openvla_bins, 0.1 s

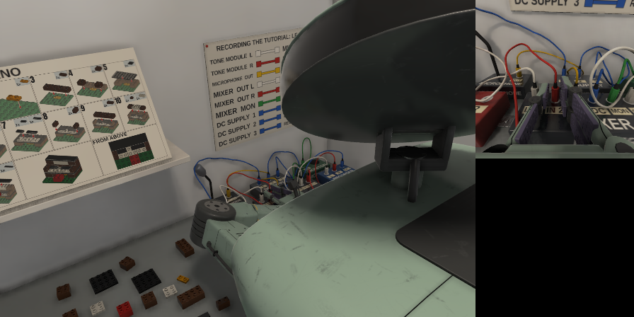R 118 119 1201, -52 -22 83, 84 -31 45, 20. Base. Camera 706, -8 -90 -43

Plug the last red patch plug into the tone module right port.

129 128 126 128 128 128 43 128 128 128
